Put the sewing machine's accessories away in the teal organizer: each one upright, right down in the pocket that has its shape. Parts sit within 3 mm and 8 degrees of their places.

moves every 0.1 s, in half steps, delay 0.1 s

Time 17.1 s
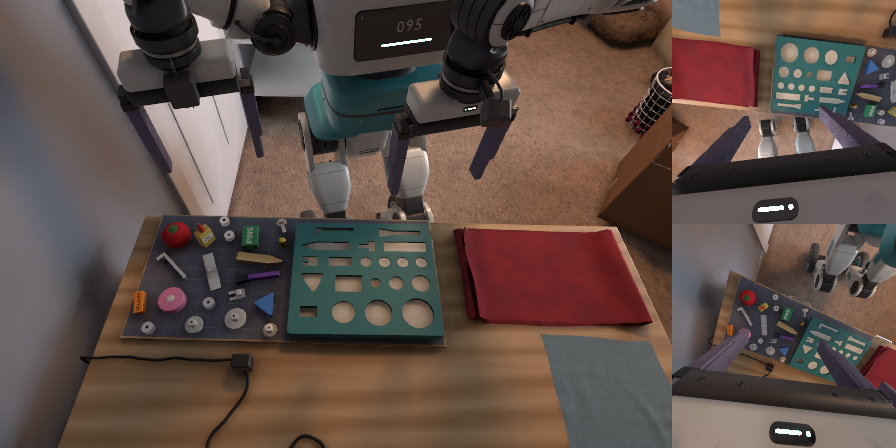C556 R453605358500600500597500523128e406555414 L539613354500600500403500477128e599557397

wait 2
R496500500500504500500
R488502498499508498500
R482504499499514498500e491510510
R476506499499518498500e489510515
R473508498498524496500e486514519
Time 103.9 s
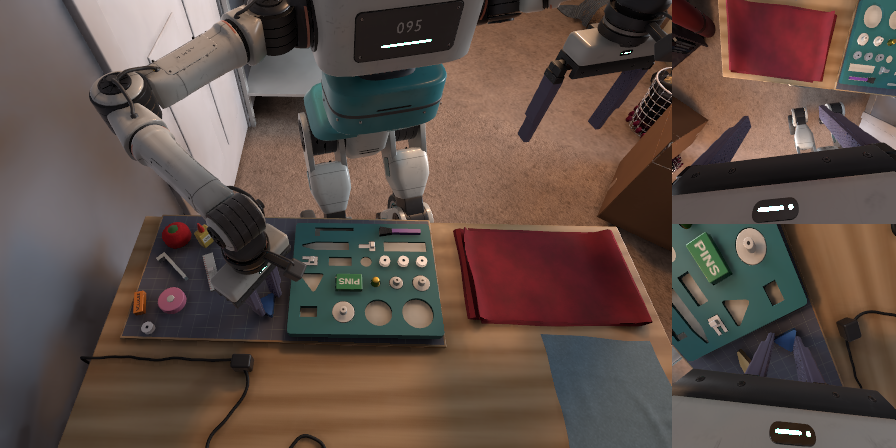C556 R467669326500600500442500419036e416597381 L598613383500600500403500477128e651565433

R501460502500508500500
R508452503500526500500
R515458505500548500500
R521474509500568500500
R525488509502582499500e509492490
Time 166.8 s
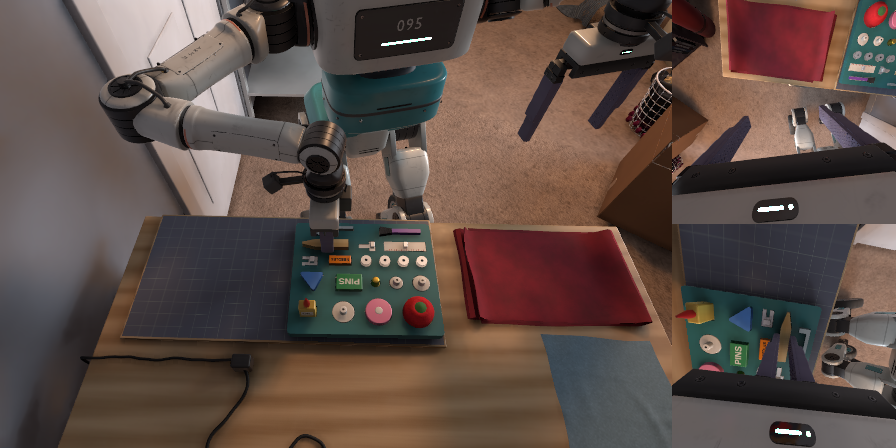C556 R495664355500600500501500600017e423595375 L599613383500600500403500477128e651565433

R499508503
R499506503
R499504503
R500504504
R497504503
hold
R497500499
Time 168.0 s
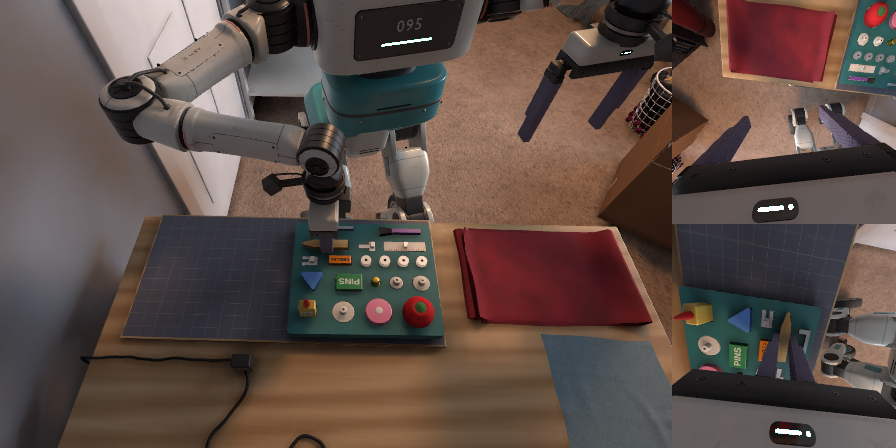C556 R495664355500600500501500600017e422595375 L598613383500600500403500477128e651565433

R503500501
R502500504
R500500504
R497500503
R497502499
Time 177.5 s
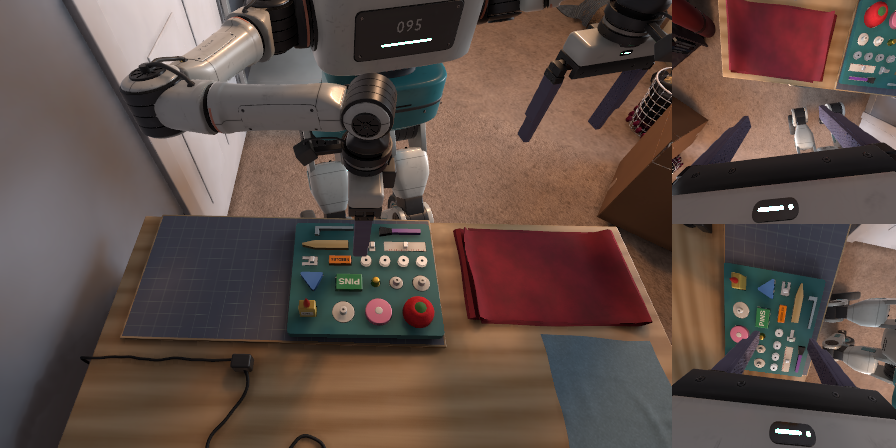C556 R510640348500600500501500600090e438584366 L598613383500600500403500477128e651565433

hold
hold
hold
hold
hold
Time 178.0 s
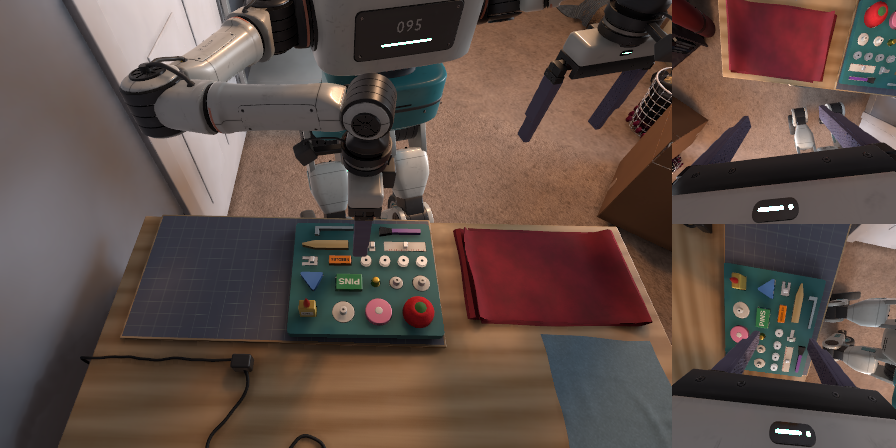C556 R510640348500600500501500600090e438584366 L598613383500600500403500477128e651565433

done
